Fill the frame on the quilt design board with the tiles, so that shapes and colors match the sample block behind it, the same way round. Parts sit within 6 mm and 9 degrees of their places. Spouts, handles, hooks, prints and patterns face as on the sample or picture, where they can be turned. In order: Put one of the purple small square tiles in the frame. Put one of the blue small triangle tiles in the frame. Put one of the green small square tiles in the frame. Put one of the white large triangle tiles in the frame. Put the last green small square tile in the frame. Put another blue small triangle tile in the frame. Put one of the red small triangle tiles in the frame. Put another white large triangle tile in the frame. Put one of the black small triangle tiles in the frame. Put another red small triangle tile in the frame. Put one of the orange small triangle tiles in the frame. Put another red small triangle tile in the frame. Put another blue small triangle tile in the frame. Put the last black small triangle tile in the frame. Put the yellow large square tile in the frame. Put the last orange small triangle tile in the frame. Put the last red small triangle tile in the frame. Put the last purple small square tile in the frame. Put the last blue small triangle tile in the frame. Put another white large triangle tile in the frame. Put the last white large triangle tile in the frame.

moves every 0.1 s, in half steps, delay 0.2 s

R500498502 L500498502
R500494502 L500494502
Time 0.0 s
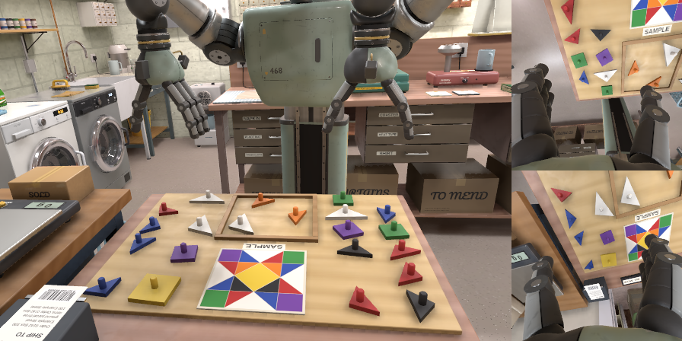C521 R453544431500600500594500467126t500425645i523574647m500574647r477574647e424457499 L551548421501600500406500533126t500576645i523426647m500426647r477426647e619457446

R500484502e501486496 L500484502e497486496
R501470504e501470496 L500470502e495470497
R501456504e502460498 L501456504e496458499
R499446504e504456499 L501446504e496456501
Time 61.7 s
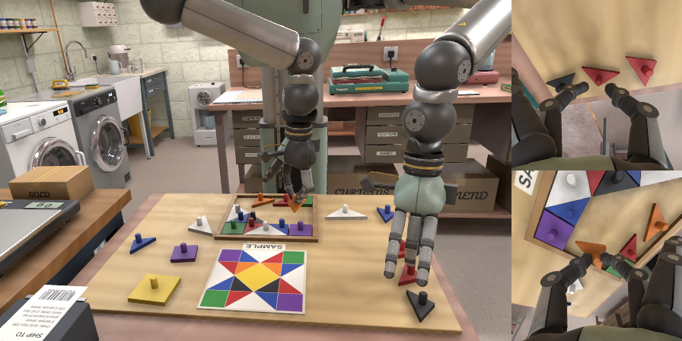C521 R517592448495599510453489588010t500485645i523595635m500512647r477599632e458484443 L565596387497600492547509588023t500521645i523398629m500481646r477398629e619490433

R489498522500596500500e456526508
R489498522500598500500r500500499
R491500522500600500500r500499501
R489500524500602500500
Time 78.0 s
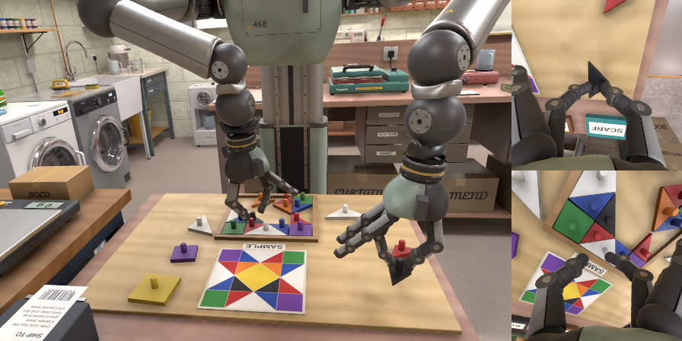C521 R489592426509599507582489556023t500479645i523603629m500519647r477601631e424487451 L552592383491600504595510470009t500513645i523404635m500487647r477402633e604483426

R408500412498504500500 L424498609500536500500e476498493
R410498409 L424500611502536500500
R410500411 L426500609502536500500
R413502413498502502500 L428500609500536500500
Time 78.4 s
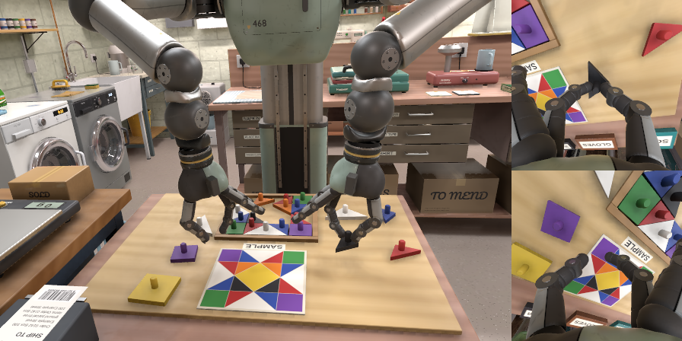C521 R471592408509599506583489554023t500479645i523603629m500519647r477601631e421485453 L538592403492600505585509448009t500513645i523405635m500487647r477402633e602482426

R419504421498504502500 L426498611500538500500
R435506436 L428500607502536500500e430510489
R456508458 L434502599502532500500e424506491
R479506479 L447504580500526500500
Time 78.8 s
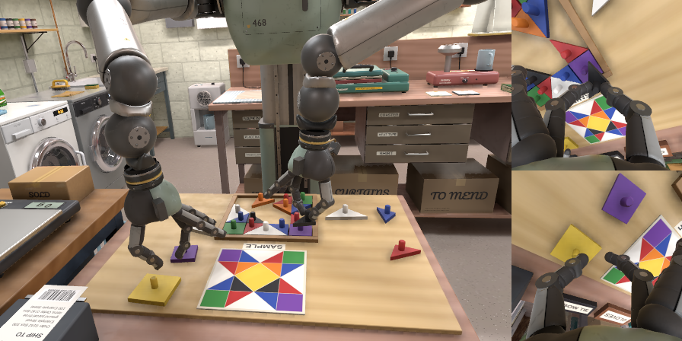C521 R452594389509599506584489553023t500479645i523603629m500519647r477601631e429487449 L520592428495600508565509425009t500513645i523405635m500487647r477402633e588484422

R494502494 L466504553500518500500
L483504531500510502500
R502498504500502500500 L494502510
hold
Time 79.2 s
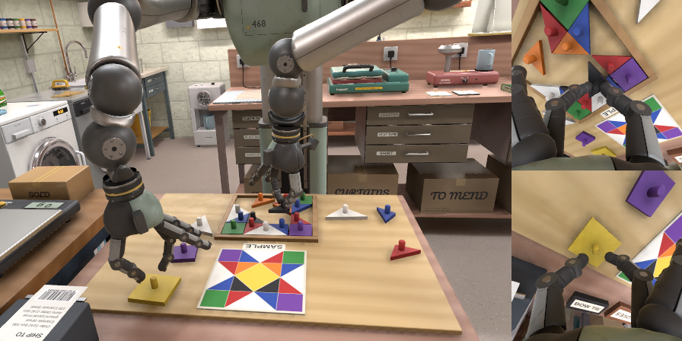C521 R448595385509599505584489553023t500479645i523603629m500519647r477601631e432489448 L511593440496600508553509416009t500513645i523405635m500487647r477402633e577486422

hold
hold
hold
hold
hold
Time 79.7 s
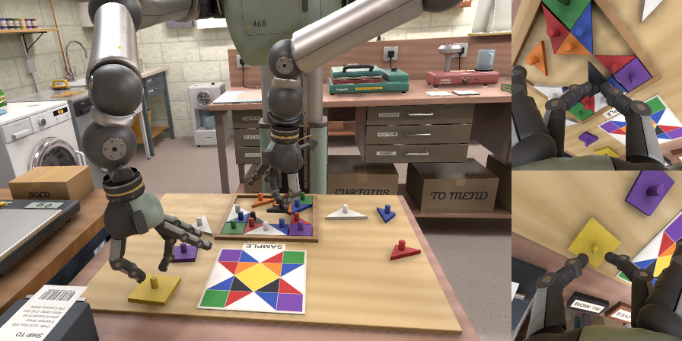C521 R449595385509599506584489552023t500479645i523603629m500519647r477601631e432489448 L511593440495600509553510416009t500513645i523405635m500487647r477402633e577486422

R502498506 L504500502
hold
hold
hold
R500502502 L500508500500496500500
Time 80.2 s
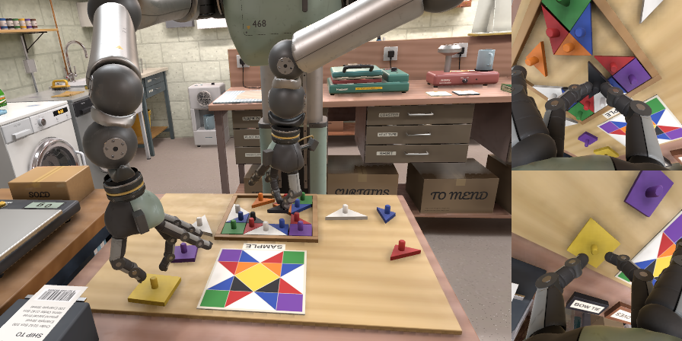C521 R449595386509599505584489552023t500479645i523603629m500519647r477601631e431489448 L511594441495600509553510416009t500513645i523405635m500487647r477402633e578486422

R500510502 L502520498500492500500
R500516504 L502526500
R502516504 L502526502
R502516504500498500500 L500520502
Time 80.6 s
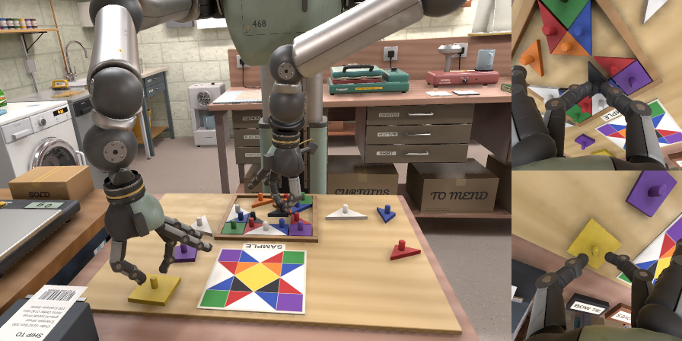C521 R449597386509599506584489552023t500479645i523603629m500519647r477601631e433491448 L512597440495600509556510418009t500513645i523405635m500487647r477402633e577489422

R502514504 L500516502
R502506504 L502512498
R500502504 L504510496
L504504498
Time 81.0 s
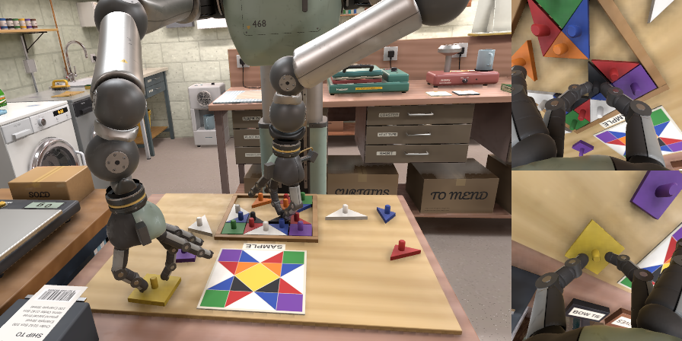C521 R449600386509599506584489553023t500479645i523603629m500519647r477601631e434493448 L512602440495600508556510418009t500513645i523405635m500487647r477402633e577492422

R500500504
hold
hold
R502498504500500502500t500502500m500497500r500502498 Lt500498500i500500501m500504499
R502498504502500502500t500506500m500493500 Lt500499500i500500501m500501500
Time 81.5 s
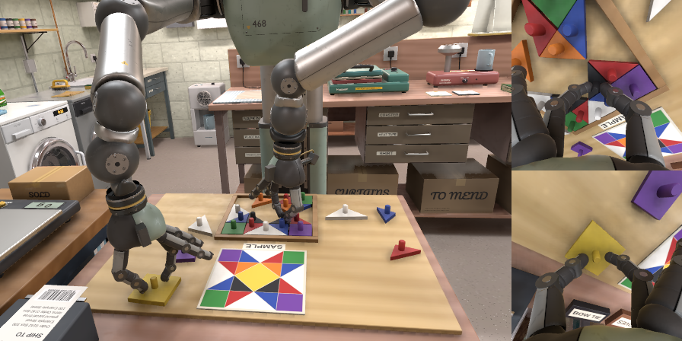C521 R449601386509599506584489553023t500479645i523603629m500519647r477601631e434493448 L512602439495600508556510418009t500513645i523405635m500487647r477402633e577492423

Lt500501500i500501500m500499500
Rt500506500m500493500 Li500501500
Rt500506499m500493499 Lt500502500i500502501m500499500
R500496504t500506500m500493499 Lt500503500i500504502
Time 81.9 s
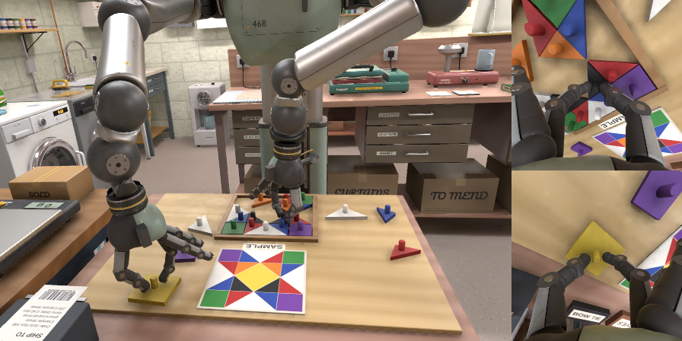C521 R449601386509599507584489553013t500483645i523603629m500514647r477600631e436493448 L512602439495600508556510418010t500513645i523405636m500485648r477402633e577492423

R500486504t500502499i500499501m500495498r500502498 L502498502t500505500i500496496m500497499
R500474504498500500500i500496503r500500499 L502494502t500510500i500492493m500495499r500499499
R502460504i500495504r500499500 L500486502t500510500i500488491r500497497
R504454508i500495504 L500478502t500505500i500487489m500498500r500496497
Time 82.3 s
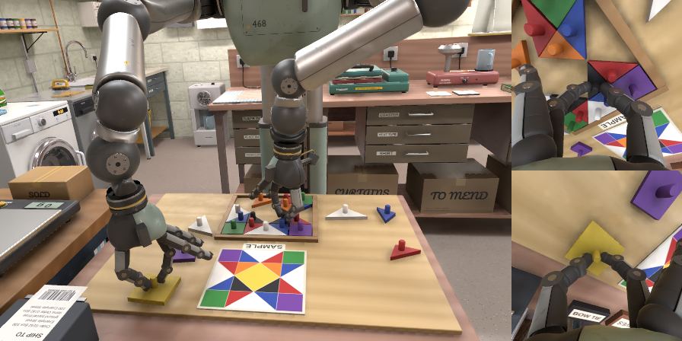C521 R449599386509599507584489553009t500485646i523602629m500512648r477600632e434491448 L512602439495600508556510418014t500515645i523412640m500483647r477402633e578492422

R517464523500494500500 L502468502500498500500t500501500
R532478541500484498500t500503499i500497503m500497498r500503498 L506466500500496500500i500493494
R553488566500476500500e468478509 L520472489500486500500r500498498
R569494583500470500500e472478511 L539482478500474500500t500499500i500497498
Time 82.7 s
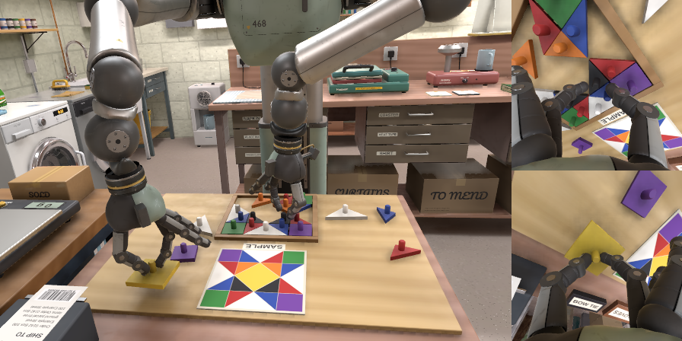C521 R451592388509599506582490556009t500484645i523597633m500511647r477595636e427485450 L512597439495600508557510418024t500522645i523402633m500480647r477399631e579488422

R578498593502464500500 L565492463500456500500i500497497r500499499e574492507
R582498599502462500500i500501499 L586498449500442500500e595494514
R582498599500462500500 L596500442500436500500e603496522
R580498597500464500500 L596500444500434500500e599498528
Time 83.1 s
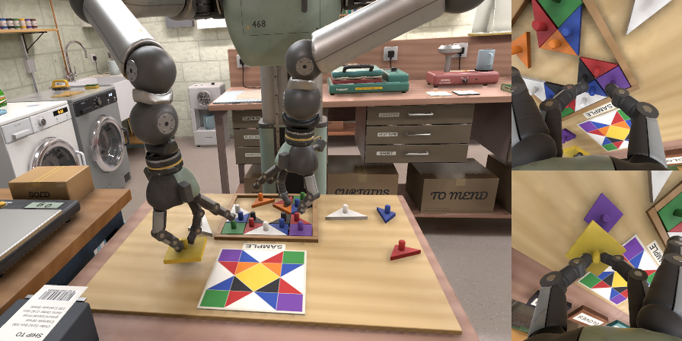C521 R463591404507599507569490571009t500485645i523596635m500512647r477598633e422482452 L520594435494600507572510431023t500521645i523399631m500480647r477398630e589487423

R580496597502464498500i500499500 L596498442500432500500e591496532
R580498597502462498500 L598498442500432498500
R578500595502464500500 L596500442500434498500
R576500595502464500500 L592502442500434500500
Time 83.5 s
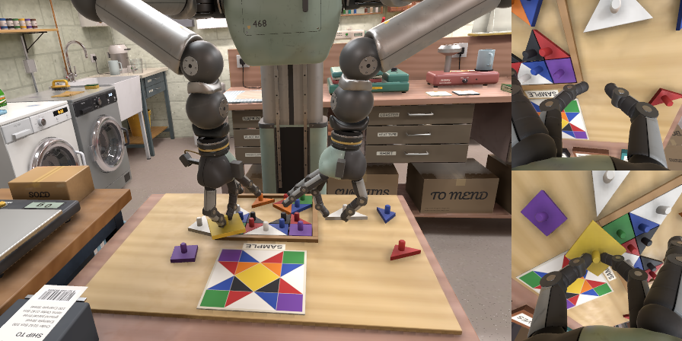C521 R481591425505599509547490588009t500485645i523596634m500512647r477599633e424480451 L541594422491600503596510474023t500521645i523397629m500481647r477398629e611486429

R569502587500468500500 L584504449500440500500
R557506574500472500500 L570508457500450500500
R536506549502482500500 L545508474498468498500
R517504527502490498500 L521506485498482498500
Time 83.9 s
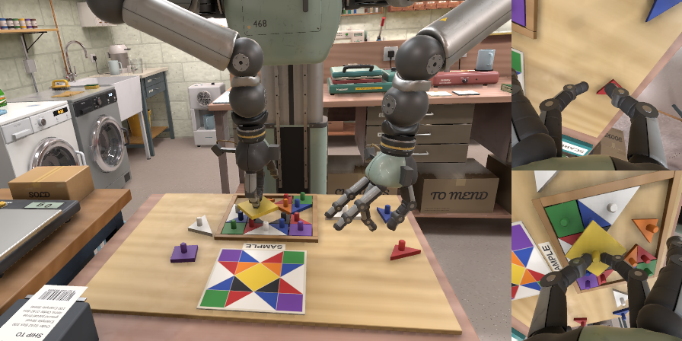C521 R499591446502599510520490597009t500485645i523595635m500512647r477599633e436483447 L563595409491600499596509526023t500521645i523397629m500481647r477398629e628487438

R504502512 L506502496
hold
hold
R500498502 L498500502500500500500
